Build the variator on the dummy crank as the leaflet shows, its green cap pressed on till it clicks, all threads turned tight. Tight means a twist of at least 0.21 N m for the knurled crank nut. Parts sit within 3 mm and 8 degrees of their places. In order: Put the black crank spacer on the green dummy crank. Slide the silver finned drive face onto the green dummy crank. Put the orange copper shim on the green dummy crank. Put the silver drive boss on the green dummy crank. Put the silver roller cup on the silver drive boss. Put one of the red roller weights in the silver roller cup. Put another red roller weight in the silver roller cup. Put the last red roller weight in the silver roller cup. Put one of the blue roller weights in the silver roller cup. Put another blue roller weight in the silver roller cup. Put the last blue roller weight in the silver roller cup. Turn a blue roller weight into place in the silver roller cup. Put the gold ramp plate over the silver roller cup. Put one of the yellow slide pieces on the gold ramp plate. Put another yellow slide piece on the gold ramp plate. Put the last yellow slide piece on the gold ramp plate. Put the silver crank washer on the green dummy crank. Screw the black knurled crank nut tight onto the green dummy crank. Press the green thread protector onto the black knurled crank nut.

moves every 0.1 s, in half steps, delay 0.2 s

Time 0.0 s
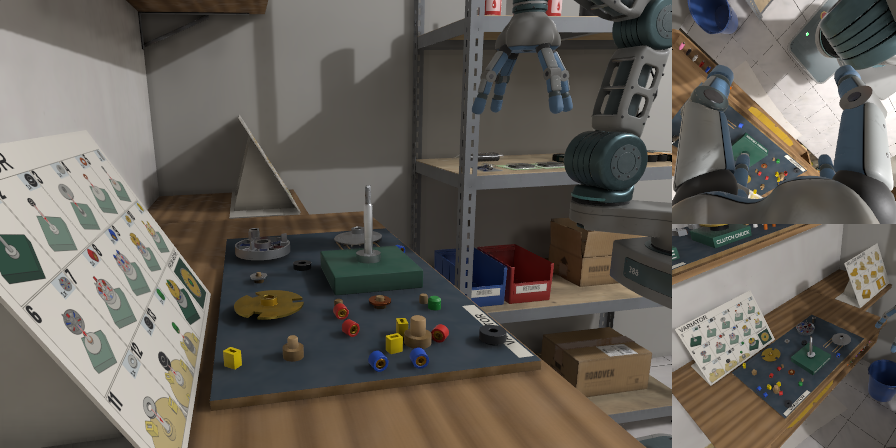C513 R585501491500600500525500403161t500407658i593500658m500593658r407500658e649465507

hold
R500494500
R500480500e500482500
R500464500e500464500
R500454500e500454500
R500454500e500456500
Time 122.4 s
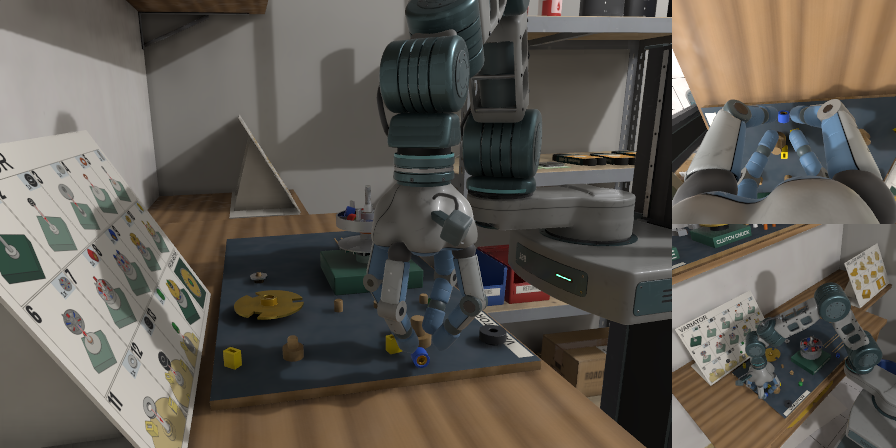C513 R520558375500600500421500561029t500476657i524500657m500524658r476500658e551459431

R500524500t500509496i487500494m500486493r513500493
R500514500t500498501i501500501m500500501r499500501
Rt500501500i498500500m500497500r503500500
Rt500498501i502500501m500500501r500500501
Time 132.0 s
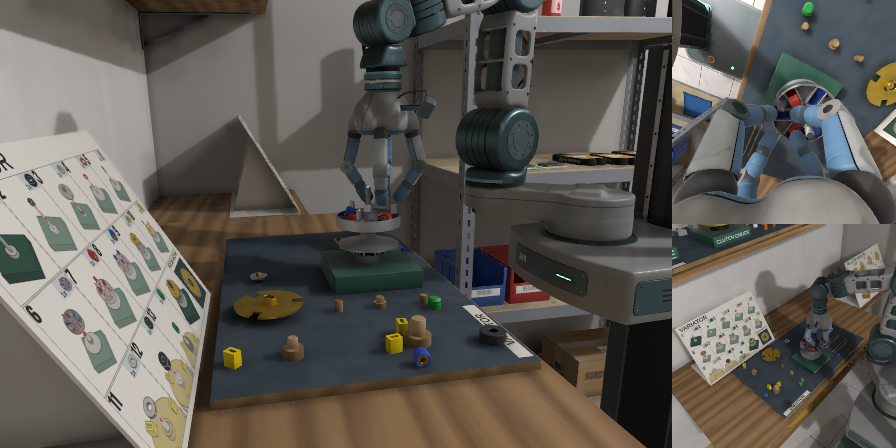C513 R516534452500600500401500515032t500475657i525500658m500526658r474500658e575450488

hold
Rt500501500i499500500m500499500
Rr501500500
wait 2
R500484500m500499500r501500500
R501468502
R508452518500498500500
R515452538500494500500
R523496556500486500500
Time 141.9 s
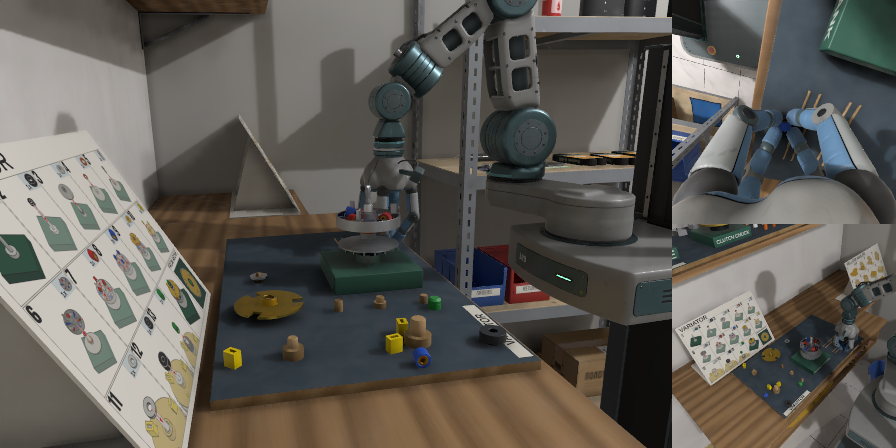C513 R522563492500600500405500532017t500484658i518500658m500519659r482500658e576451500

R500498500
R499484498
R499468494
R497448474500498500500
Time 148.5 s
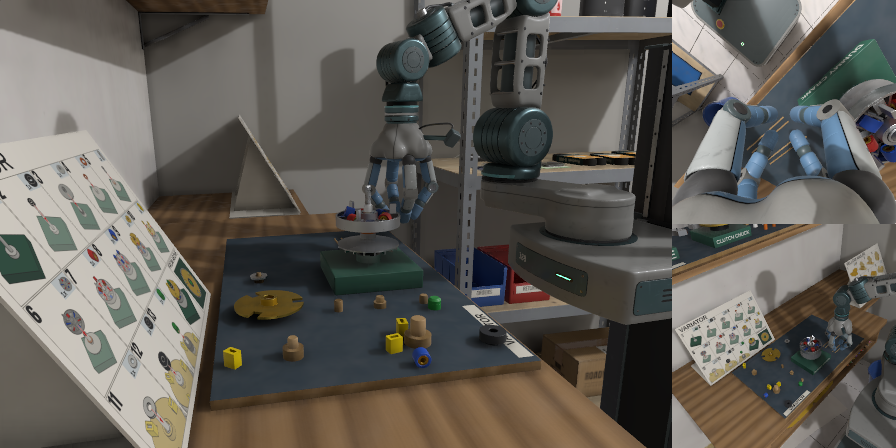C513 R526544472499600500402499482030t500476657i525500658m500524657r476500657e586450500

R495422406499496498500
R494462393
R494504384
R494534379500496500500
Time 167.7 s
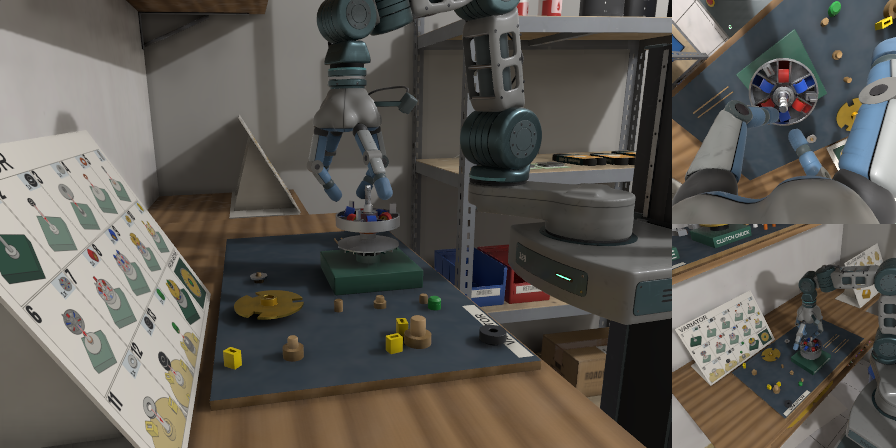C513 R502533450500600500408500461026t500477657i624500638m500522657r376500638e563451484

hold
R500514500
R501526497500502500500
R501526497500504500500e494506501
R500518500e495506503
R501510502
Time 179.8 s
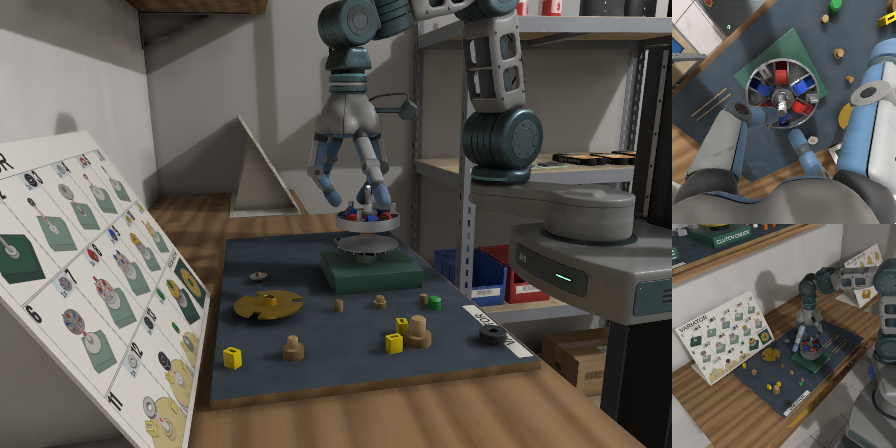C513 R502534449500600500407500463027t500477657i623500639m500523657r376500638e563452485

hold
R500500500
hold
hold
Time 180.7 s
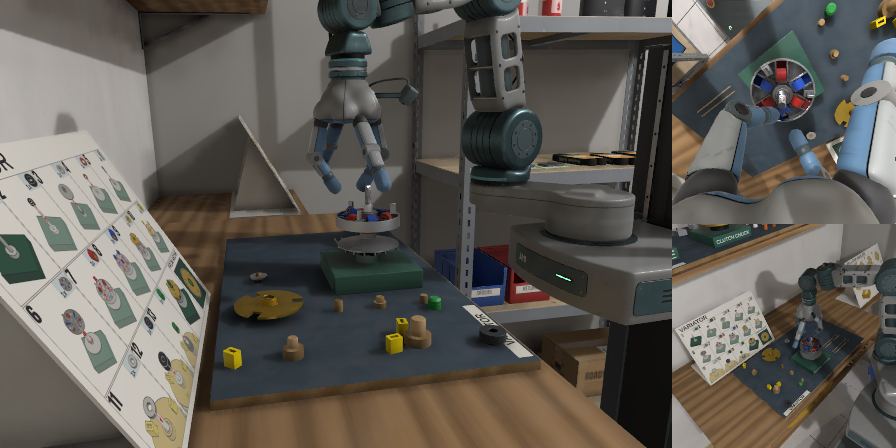C513 R502529449500600500407500463027t500477657i624500639m500523657r376500638e564452485

R500486500
R500494500
hold
hold
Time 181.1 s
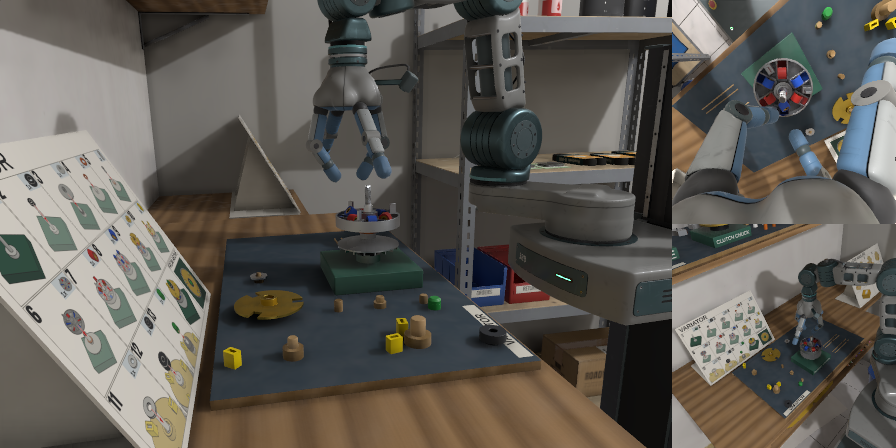C513 R502525449500600500407500463027t500477657i624500639m500523657r376500638e565451485

Rt500499500
Rt500490504m500510504
Rt500467507m500533507
Rt500450504m500552504
Rt500445498m500559497
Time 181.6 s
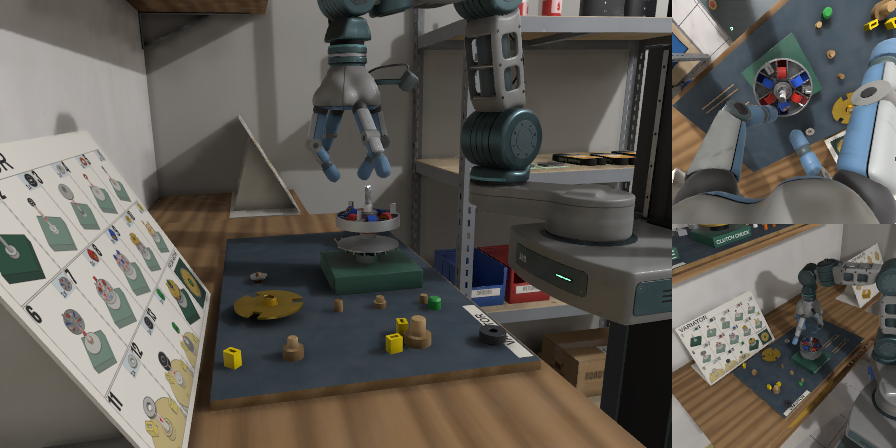C513 R502525449500600500407500463037t500472660i624500639m500527659r376500638e565451485

Rt500459493m500544493
hold
Rm500511497
hold
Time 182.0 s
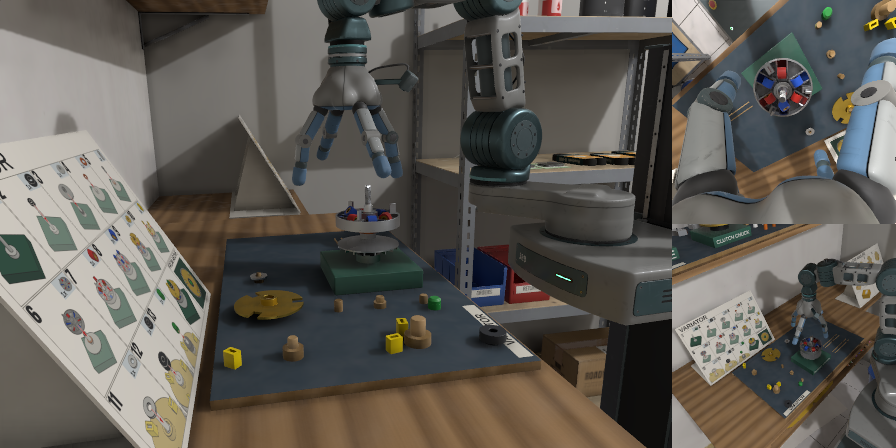C513 R502525449500600500407500463156t500412659i624500639m500587659r376500638e564451485

R500500500500498500500t500505500m500494500
R499500503499486498500t500512500m500488500
R498502505501470497500t500512500
R499502510502452496500t500511499m500490499
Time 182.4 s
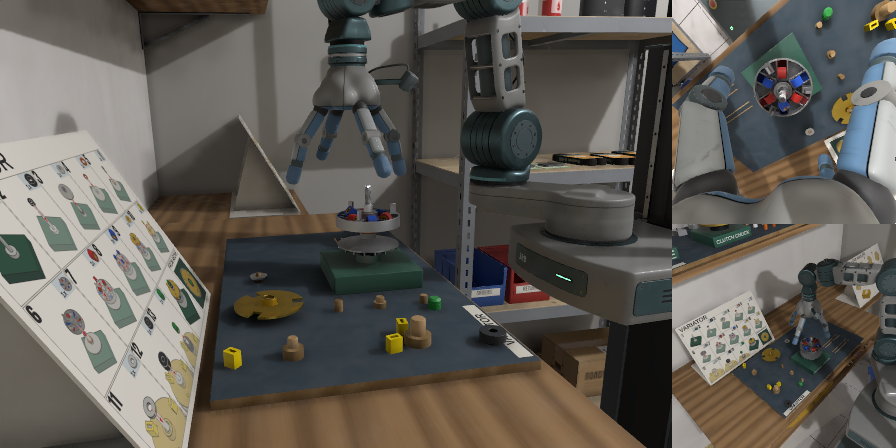C513 R502525449500600500408500461161t500410658i624500639m500590658r376500638e564451485

R499502510504438495500t500511500m500489500
R499504510505432497500t500512500m500489500
R499504507505432497500t500512500m500488500
R499502507503440498500t500512500m500489500
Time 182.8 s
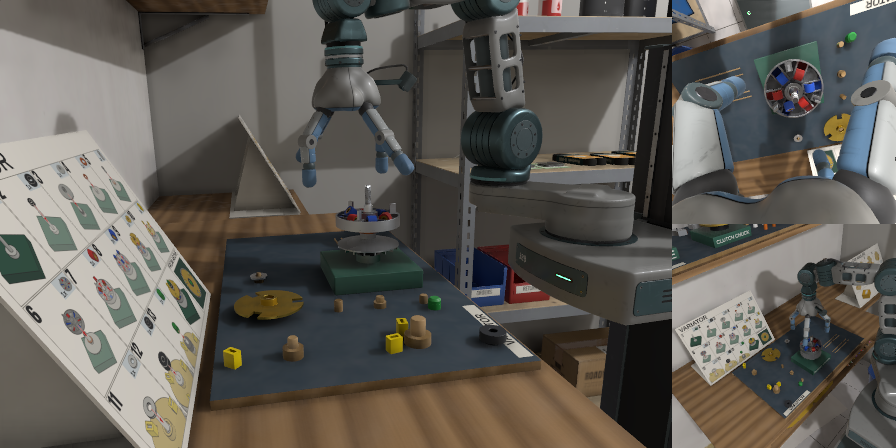C513 R502525451502600502429503429132t500426657i624500639m500576658r376500638e563452485

R498502505503450498500t500512500m500489500
R498502505503466498500t500512500m500489500
R499502503503480501500t500512500m500489500
Rt500512500m500488500
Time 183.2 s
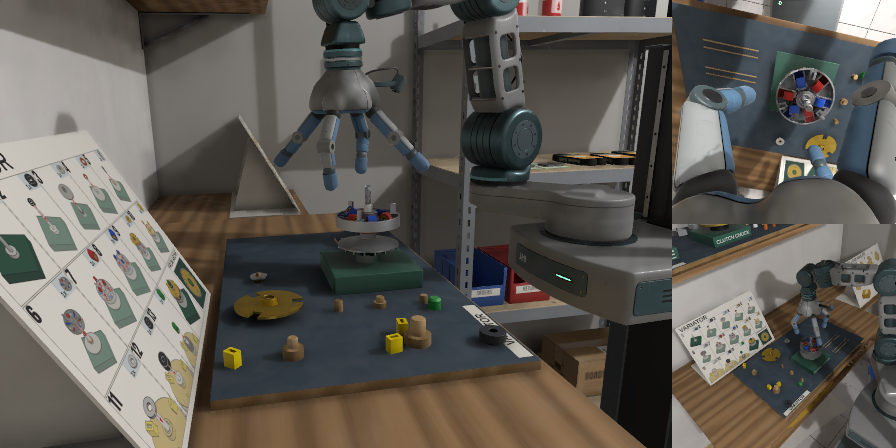C513 R502526453503600506464506407104t500441658i624500639m500563658r376500638e563452484

R501500502500498500500t500512491m500488500
Rt500512481m500488494
Rt500513472m500488484
Rt500511478m500489479
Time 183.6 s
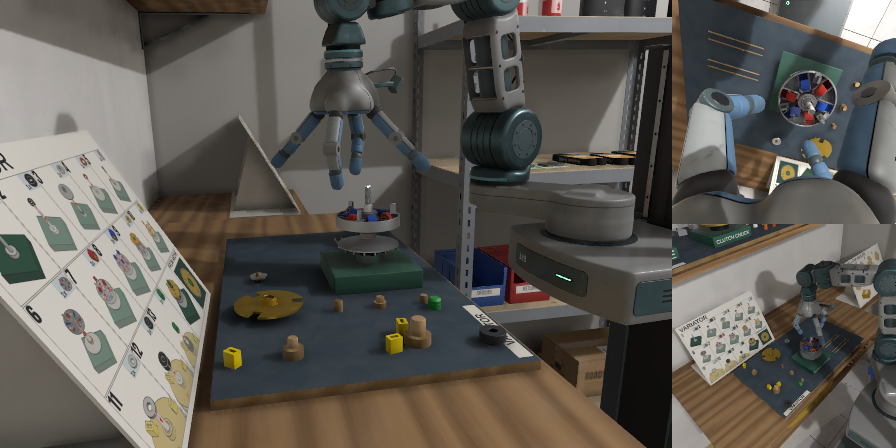C513 R502526453502600506470507405075t500456653i624500639m500550658r376500638e563452484

Rt500509488m500488475
Rt500503496m500488482
Rt500501499m500498498
Rt500505497i499500501m500496499r501500501
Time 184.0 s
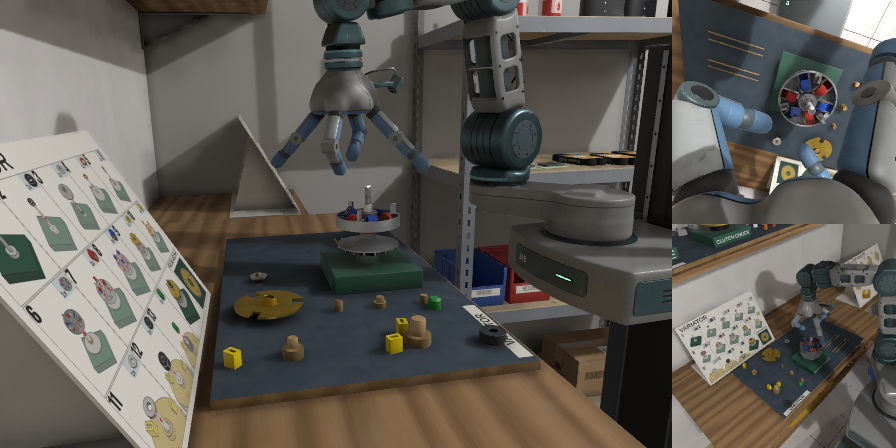C513 R502526453502600506469507405046t500470628i624500639m500535635r376500638e563452484

Rt500502500i500500499m500499497r500500499
Rm500499495
Ri501500499m500500496r499500499
R500506500m500498498
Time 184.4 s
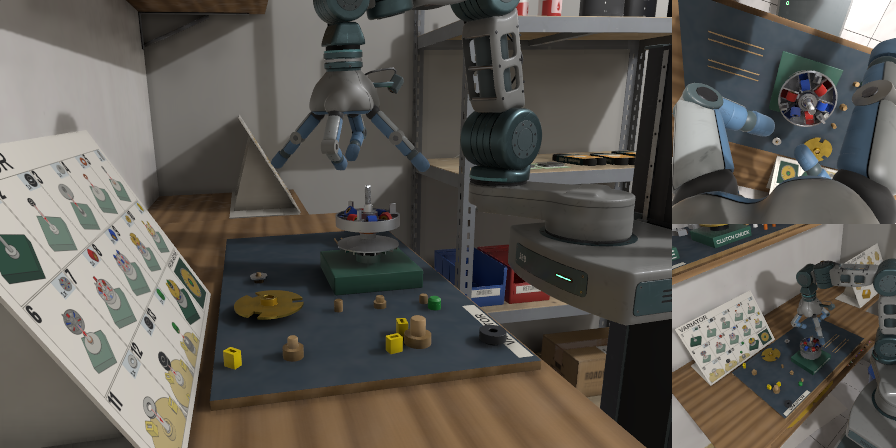C513 R502526453502600506469507405039t500473627i623500639m500530630r377500639e563452484

R500522500m500497499
R500540500
R500552500
R500554500
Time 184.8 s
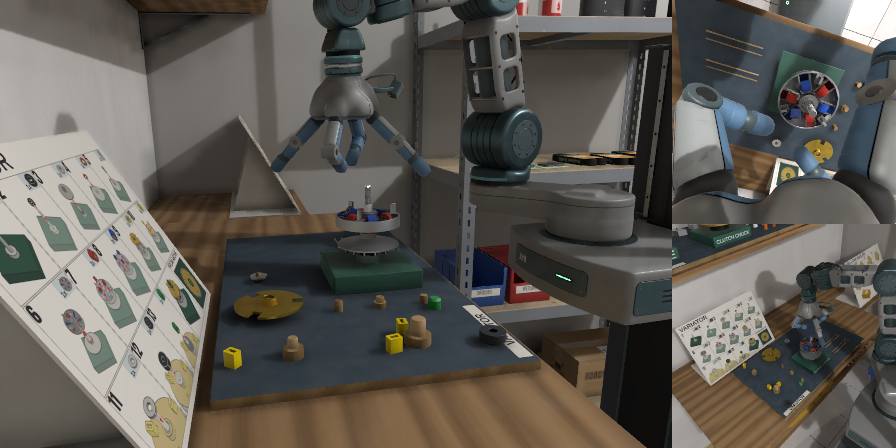C513 R502529453502600507469507405038t500472628i624500638m500529627r376500638e562452484

R500538500
R500520500
hold
hold
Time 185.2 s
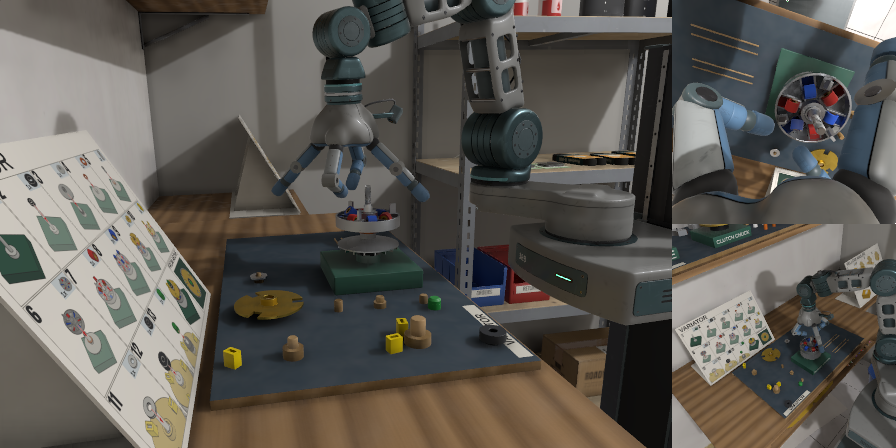C513 R502539453502600507469507405037t500472628i624500638m500528627r376500638e560453483

R500500500
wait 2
R500512500
R500524500
R504524500
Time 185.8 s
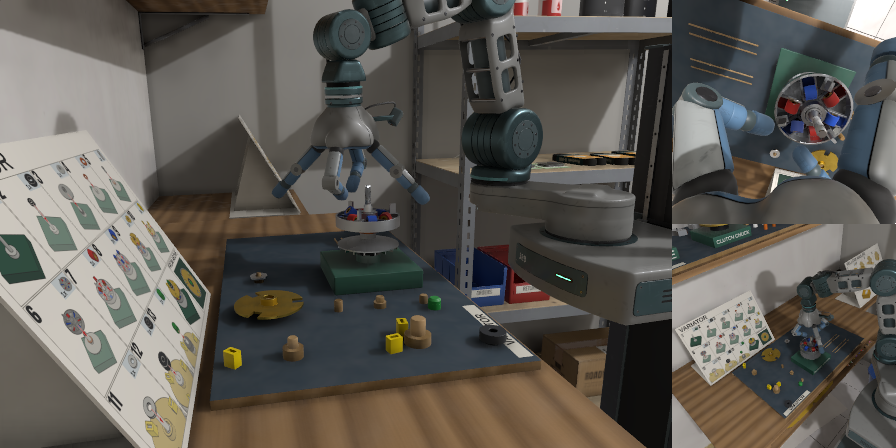C513 R502539453502600506469507405037t500472628i624500638m500528627r376500638e560453483

R509516500
R512510500
R512506500
R509504500
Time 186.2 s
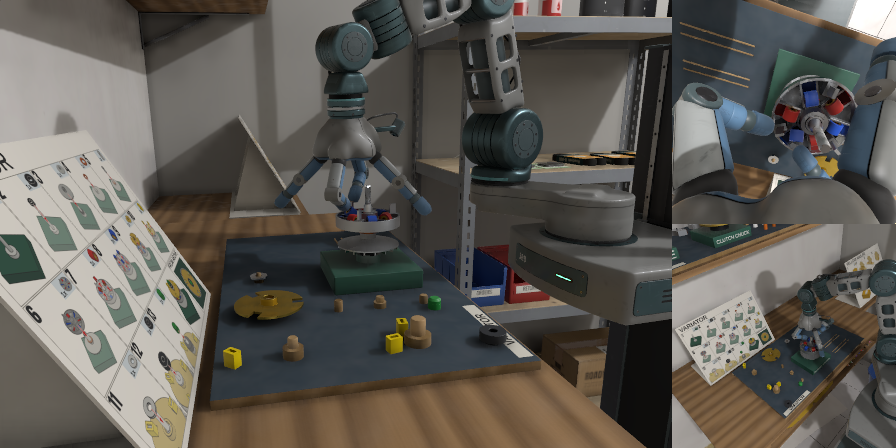C513 R503544453502600506469507405037t500472628i624500638m500528627r376500638e560453483

R509504500
hold
hold
hold
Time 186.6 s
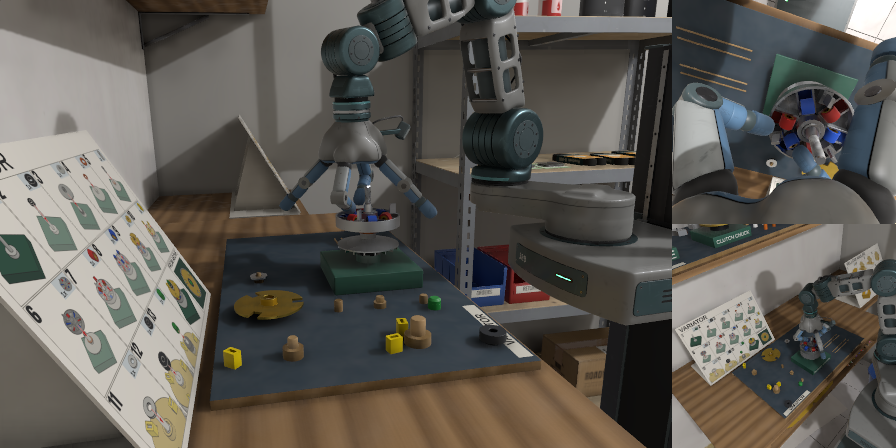C513 R505545453502600507469507405037t500472628i624500638m500528627r376500638e561453483

hold
hold
hold
hold
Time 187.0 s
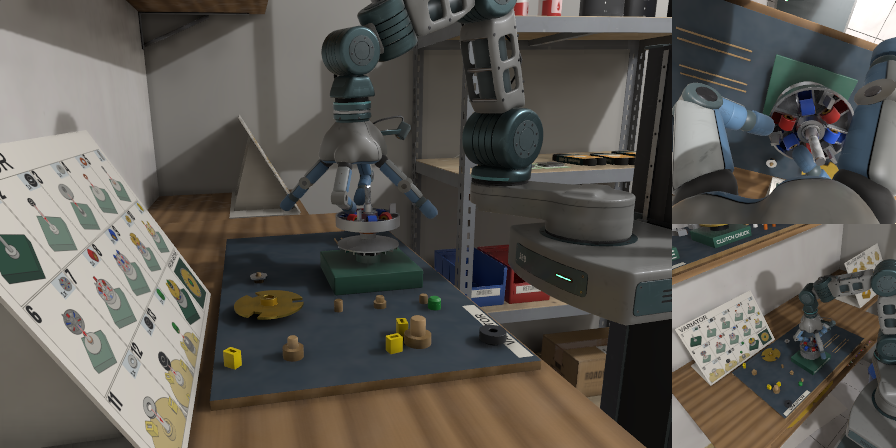C513 R505545453502600506469507405037t500472628i624500638m500528627r376500638e561453483

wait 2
R496498498
R490500494
R490502494
R494504497
hold
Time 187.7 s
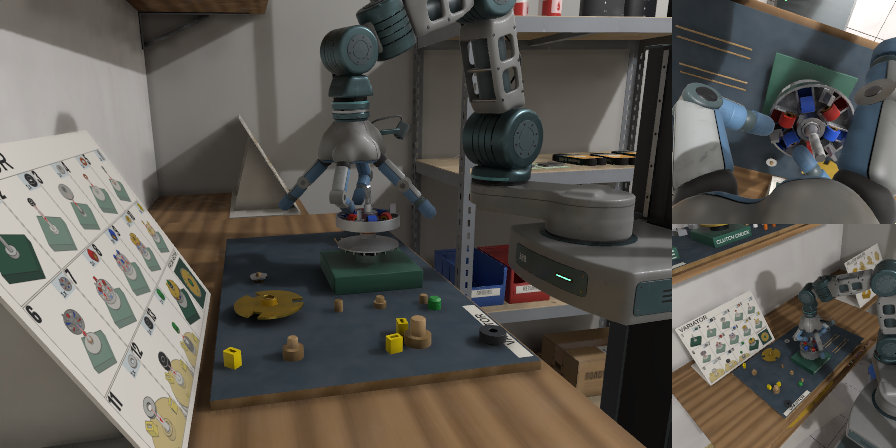C513 R504545453502600506469507405037t500472628i624500638m500528627r376500638e560453483

R499502498
hold
hold
hold
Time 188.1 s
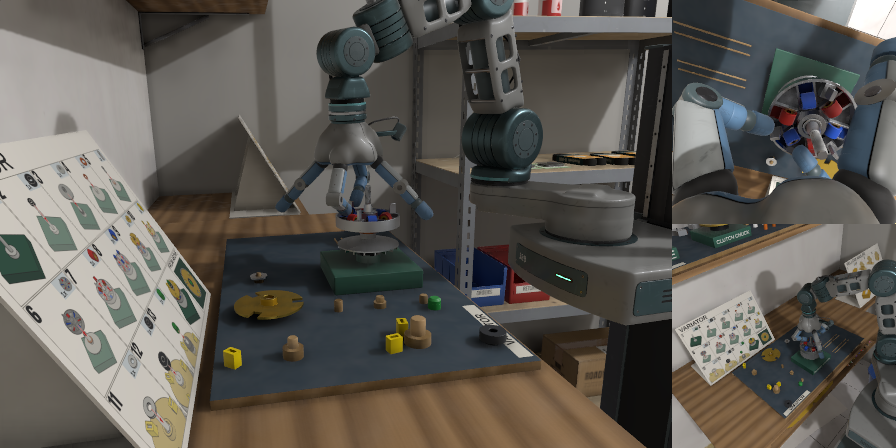C513 R503545452502600506469507405037t500472628i624500638m500528627r376500638e559453482

R500502500t500501500i499500501m500499500r501500501
Rt500502499i495500504m500498499r505500504
Rt500501500i499500500m500499500r501500500
Rt500501499i497500503m500498499r504500503
Ri502500498m500499500r498500498
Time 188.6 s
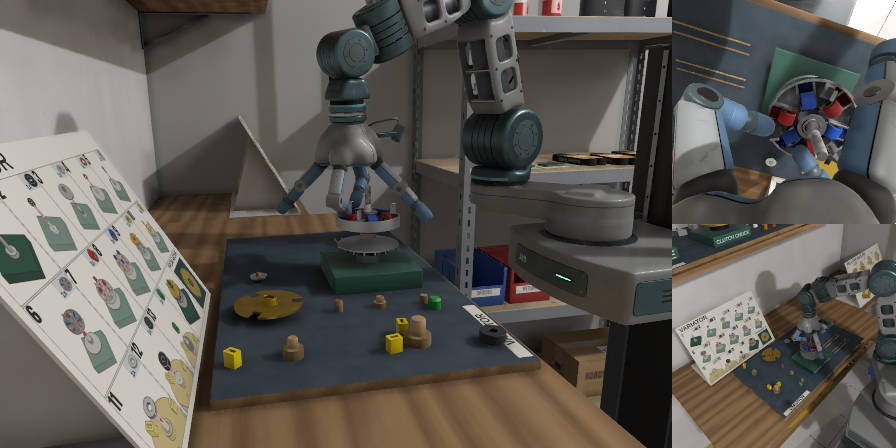C513 R503546452502600506469507405035t500473627i623500639m500527627r377500639e559453482

Rt500501499i498500502r501500501
Ri495500504m500499500r502500502
Rt500501500i495500504r503500503
Ri503500497r498500498
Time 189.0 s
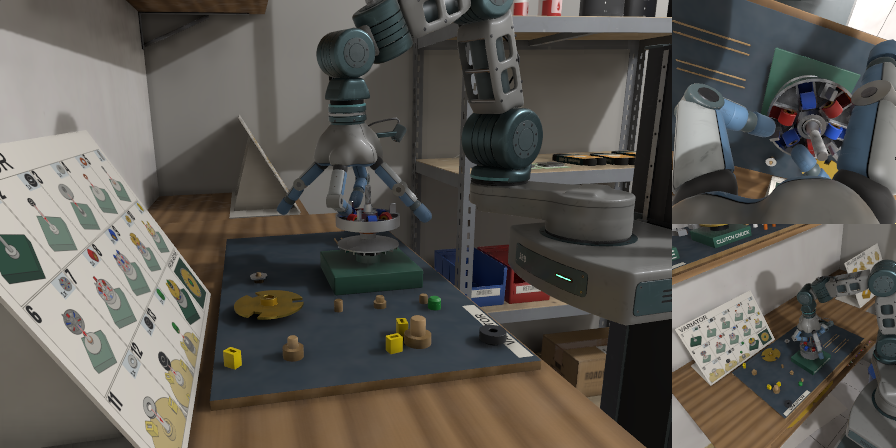C513 R503546452502600506469507405033t500474627i621500640m500526626r378500640e559453482

R500502500t500503501i506500495m500497501r496500497
R500504500t500501500i504500497m500499500r497500498
Rt500502501i503500498m500498501r498500498
Rt500501499i499500501m500498499r501500501
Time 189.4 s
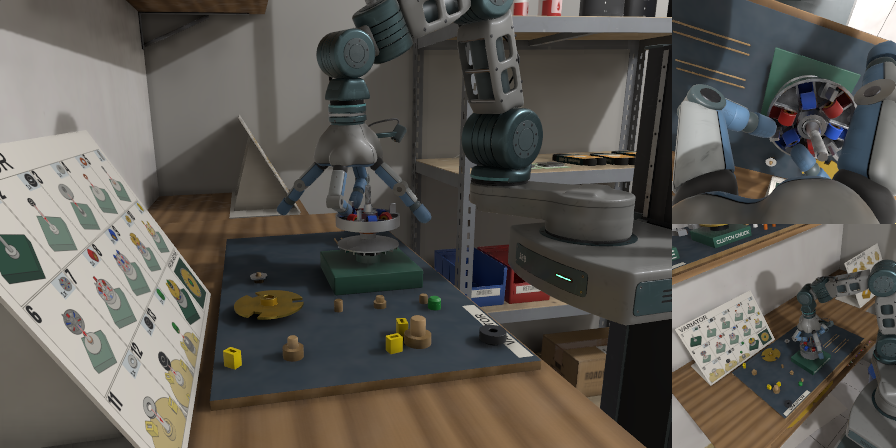C513 R503546452502600506469507405030t500476627i623500639m500524627r377500639e559453482

Ri497500502r503500503
Rt500501499i496500504r504500504
Rt500500501i502500498m500500501r499500499
Ri503500497r497500497
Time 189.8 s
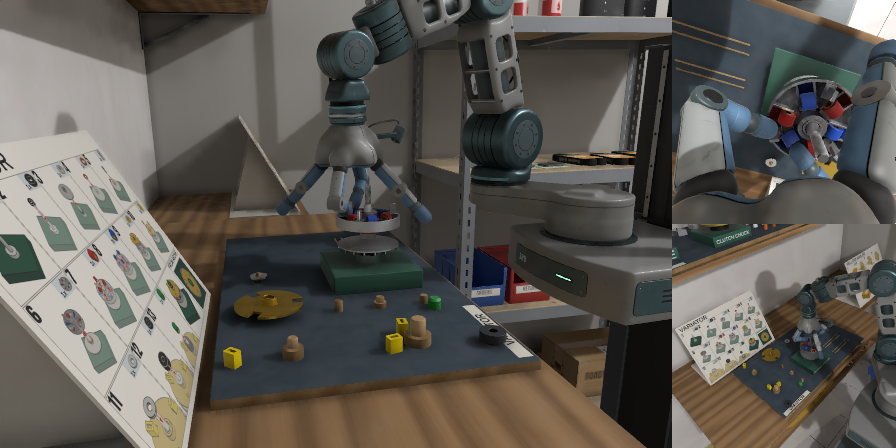C513 R503546452502600506469507405026t500477626i622500640m500522626r378500640e559453482

Rt500500501
hold
Rt500501499i498500502m500498499r501500501
Ri496500504r503500503
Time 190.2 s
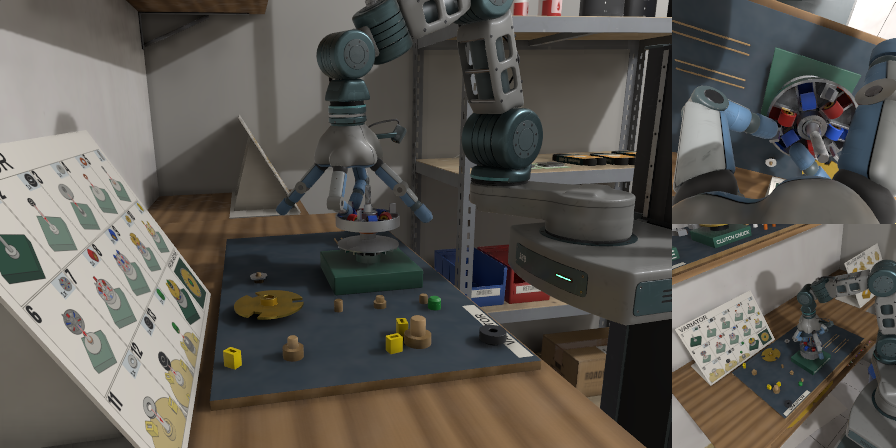C513 R503546452502600506469507405027t500477627i623500639m500522627r377500639e559453482

Ri495500505r505500504
Rt500501500i493500505r505500504
Ri497500503r504500503
Ri497500502r506500505
